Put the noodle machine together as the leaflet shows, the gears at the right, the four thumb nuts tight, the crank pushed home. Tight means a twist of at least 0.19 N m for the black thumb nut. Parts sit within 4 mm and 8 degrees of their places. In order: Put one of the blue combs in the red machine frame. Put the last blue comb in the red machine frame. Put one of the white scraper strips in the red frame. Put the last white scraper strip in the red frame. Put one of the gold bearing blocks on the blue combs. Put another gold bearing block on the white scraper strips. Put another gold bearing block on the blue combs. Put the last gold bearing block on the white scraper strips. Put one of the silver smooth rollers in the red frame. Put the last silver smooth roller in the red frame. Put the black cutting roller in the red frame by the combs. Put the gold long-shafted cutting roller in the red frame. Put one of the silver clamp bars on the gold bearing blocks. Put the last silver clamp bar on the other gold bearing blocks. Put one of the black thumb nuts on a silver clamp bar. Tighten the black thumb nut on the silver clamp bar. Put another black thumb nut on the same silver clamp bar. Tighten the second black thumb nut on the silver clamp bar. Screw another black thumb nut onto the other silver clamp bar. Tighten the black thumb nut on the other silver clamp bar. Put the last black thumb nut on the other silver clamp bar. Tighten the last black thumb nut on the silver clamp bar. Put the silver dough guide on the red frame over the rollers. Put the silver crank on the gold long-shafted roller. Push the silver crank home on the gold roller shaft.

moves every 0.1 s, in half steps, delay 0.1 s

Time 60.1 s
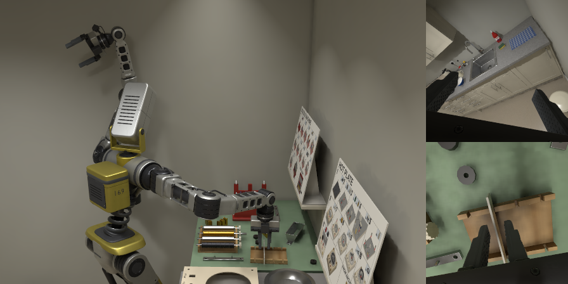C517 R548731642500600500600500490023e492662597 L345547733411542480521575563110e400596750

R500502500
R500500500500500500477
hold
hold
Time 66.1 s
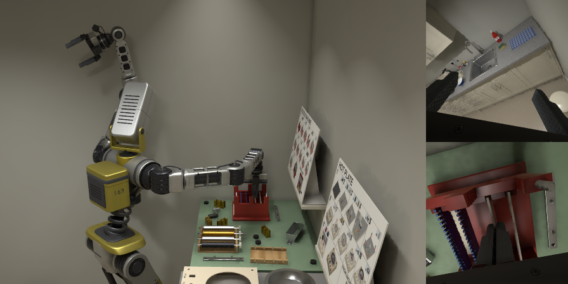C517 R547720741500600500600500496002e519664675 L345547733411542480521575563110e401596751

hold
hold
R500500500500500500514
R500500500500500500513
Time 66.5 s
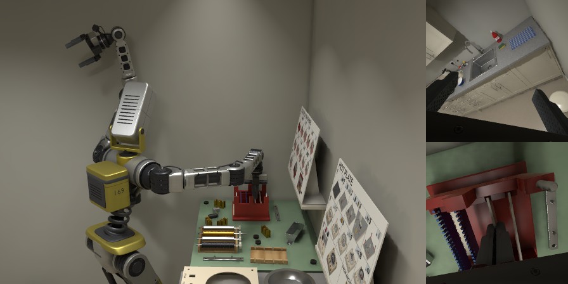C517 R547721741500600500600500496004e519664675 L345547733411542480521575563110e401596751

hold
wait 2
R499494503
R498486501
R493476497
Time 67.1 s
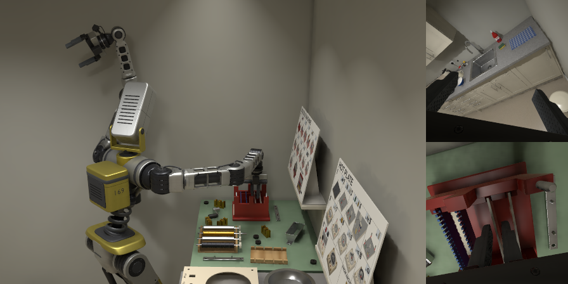C517 R547720742500600500600500496015e519664675 L345547733411542480521575563110e401596751

R483468491
R462462483
R441464475
R419468467
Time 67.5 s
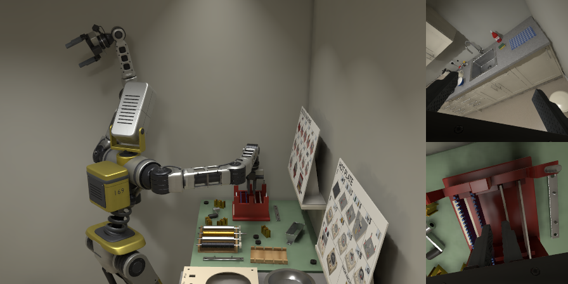C517 R540713739500600500600500496015e520661671 L345547733411542480521575563110e401596751

R404474462498500501504e506484445
R401482452498498501500
R404490446498494501509
R412504439499486503500
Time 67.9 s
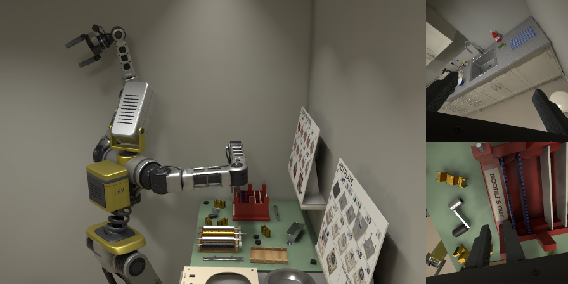C517 R520707730501600500600499498028e521658659 L345547733411542480521575563110e401596751

R417518433499480503513
R423532427498476501500
R427542425498476501510
R435544432499476503500
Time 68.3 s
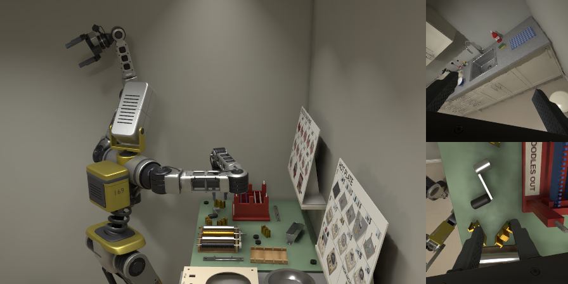C517 R502712715501600500599499513051e521660647 L345547733411542480521575563110e401596751

R447538443499478503503
R463528459498484501500e495506473
R478518476498490501500e496500486
R489508490
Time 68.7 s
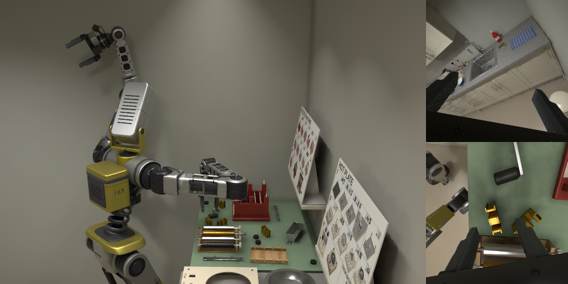C517 R492720704500600500596500527054e519663638 L345547733411542480521575563110e401596751

hold
hold
hold
R500508500500500500491
R500518500500500500480
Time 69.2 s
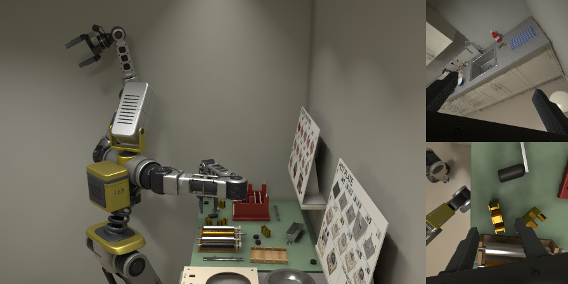C517 R491720703500600500596500528054e519663637 L345547733411542480521575563110e401596751

R499532498
R499542498
R500544500
R503540501
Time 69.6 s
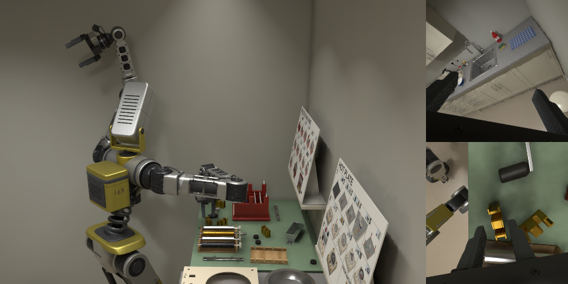C517 R491727703500600500596500528034e519666637 L345547733411542480521575563110e401596751

R500530500
R500518500
R500508500
hold
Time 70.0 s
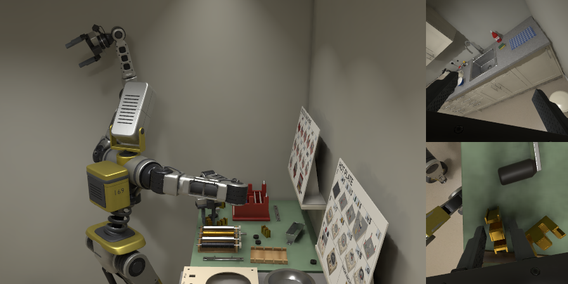C517 R491734703500600500596500528034e519669637 L345547733411542480521575563110e401596751

hold
R500500500500500500466
hold
hold
hold
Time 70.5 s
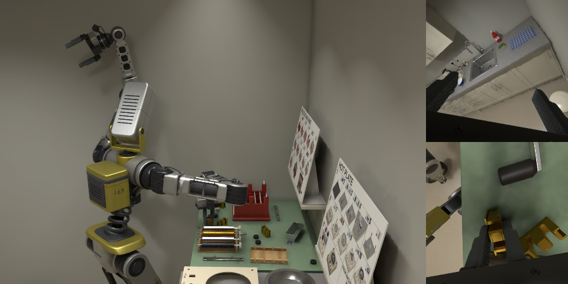C517 R491734703500600500596500528017e519669637 L345547733411542480521575563110e401596751

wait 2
R500494500
R500486500500502500500
R507472503500512500500
R513458506500522500500
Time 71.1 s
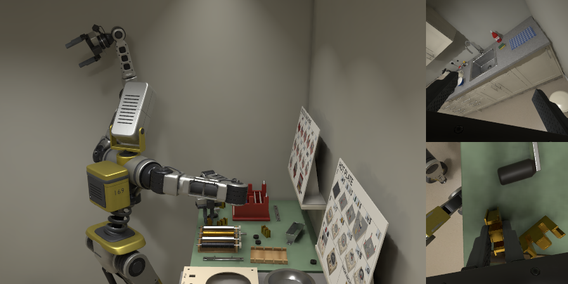C517 R491733703500600500596500528017e519668637 L345547733411542480521575563110e401596751

R521446511500536500500
R527442514500550500500
R533440515500560500500e505472504
R535440516499566498500
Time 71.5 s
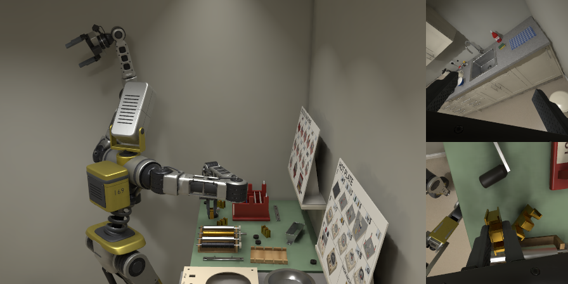C517 R495722705500600500600500501017e519665637 L345547733411542480521575563110e401596751

R536440518499566498500
R536442518500566500500
R538442517500566500500
R541442517500566500500
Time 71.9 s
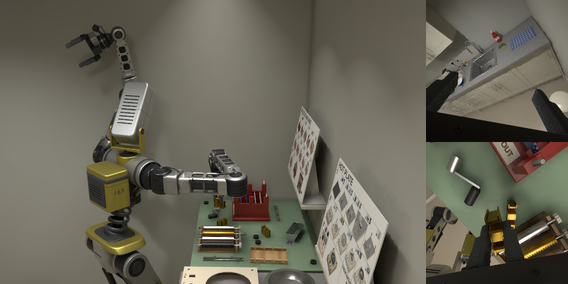C517 R503709709500600500587500451017e519659638 L345547733411542480521575563110e401596751

R547448520500566500500
R555456521498564501500e501476518
R565464522500564500500
R573472524499564498500
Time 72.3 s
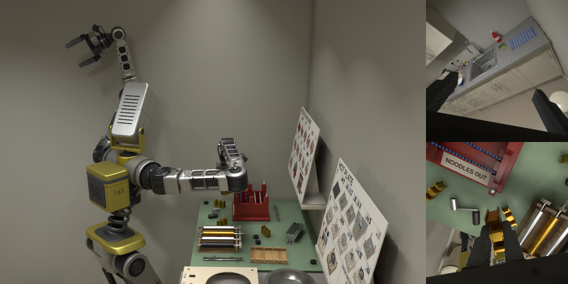C517 R514697713499600500553500415017e520655642 L345547733411542480521575563110e401596751

R569488521499560498500
R557508517499554498500
R539526511500540500500
R525536506502526499500
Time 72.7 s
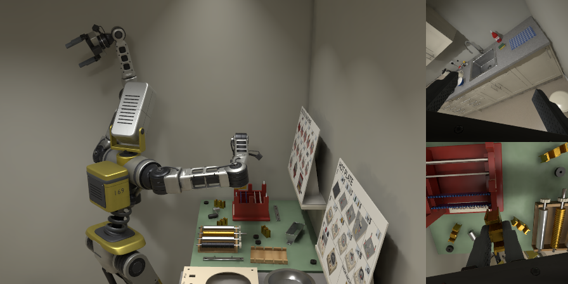C517 R529695718500600500509500400017e520653647 L345547733411542480521575563110e401596751

R513532502502514499500
R504520500
R500508500
hold
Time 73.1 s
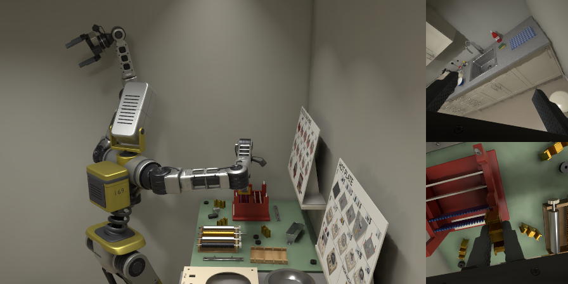C517 R532701718500600501496501400017e521656647 L345547733411542480521575563110e401596751

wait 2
R500500500
R500504500
R500508500
R500508500
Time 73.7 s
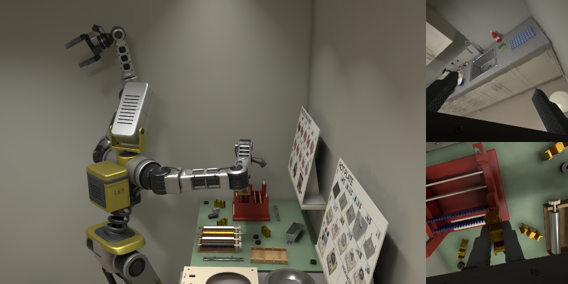C517 R532702718500600500496500400017e521656647 L345547733411542480521575563110e401596751

R500508500
R500510500
R500510500
R500510500
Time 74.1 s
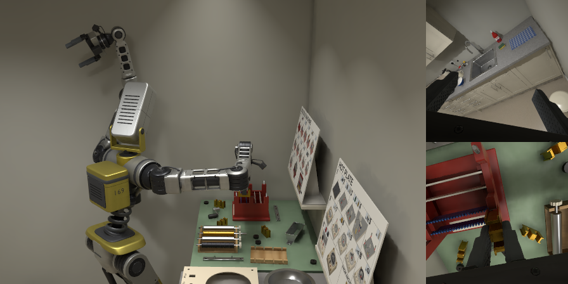C517 R532704718500600500496500400017e521657647 L345547733411542480521575563110e401596751

R500510500
R500510500
R500508500
R500508500
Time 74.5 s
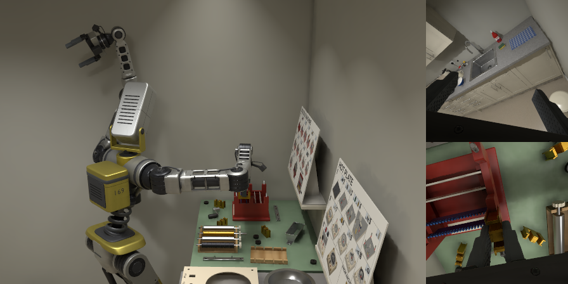C517 R532707718500600500496500400017e521658647 L345547733411542480521575563110e401596751

R500510500
R500510500
R500510500
R500510500
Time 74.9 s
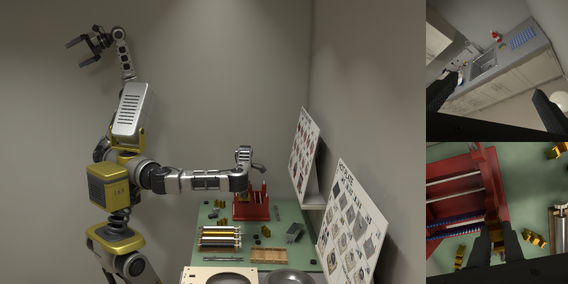C517 R532709718500600500496500400017e521659647 L345547733411542480521575563110e401596751

R500508500
R500508500
R500510500
R500510500
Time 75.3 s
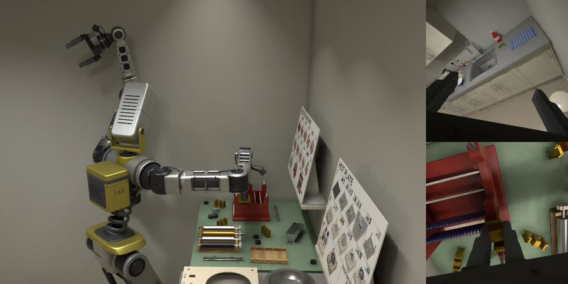C517 R532712718500600500496500400017e521660647 L345547733411542480521575563110e401596751

R500506500
R500504500
hold
hold
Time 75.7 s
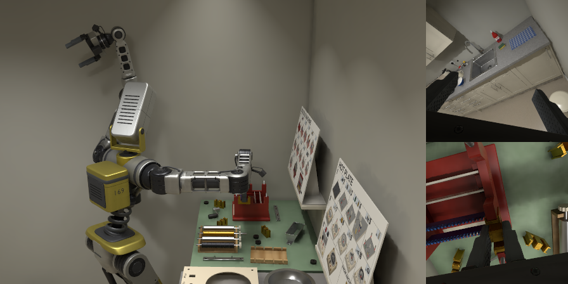C517 R532713718500600501496501400017e521661647 L345547733411542480521575563110e401596751

R500502500500500500515
R500502500500500500513
hold
R500500500
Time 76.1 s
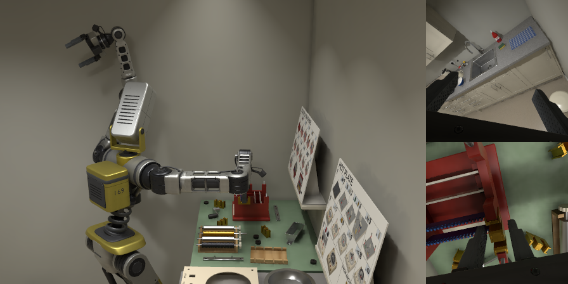C517 R532714718500600501496501400030e521661647 L345547733411542480521575563110e401596751

R500498500
R500494500
R500486500
R497470502
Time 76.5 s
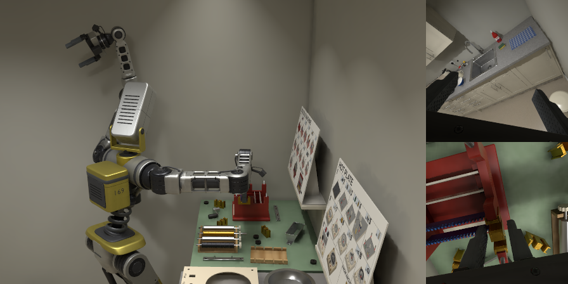C517 R532713718500600500496500400030e521660647 L345547733411542480521575563110e401596751

R494452506500502500503
R487440517499508498500
R477440528498512501505
R463458543498520501500e499470540
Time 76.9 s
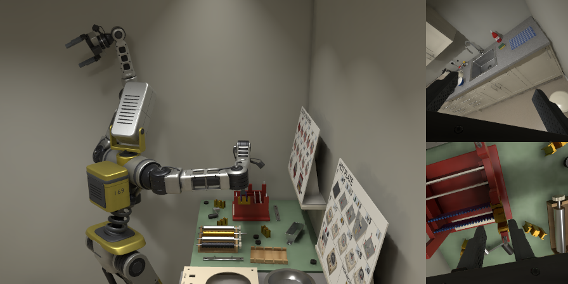C517 R530702721500600500492500400038e521657649 L345547733411542480521575563110e401596751

R453484557500526500506e499480552
R444518566500528500500
R440548571500530500505
R445564571500530500500
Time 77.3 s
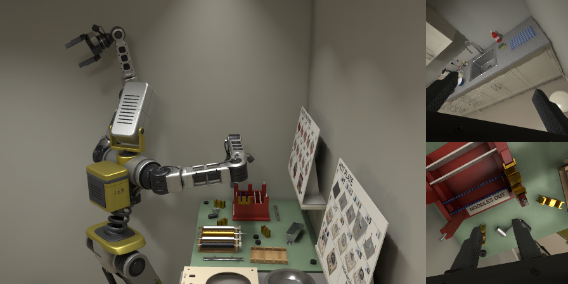C517 R519701734500600500473500404049e521654660 L345547733411542480521575563110e401596751

R448568569500526500503
R453566561500522500500
R459556553500520500500
R472540538500514500500
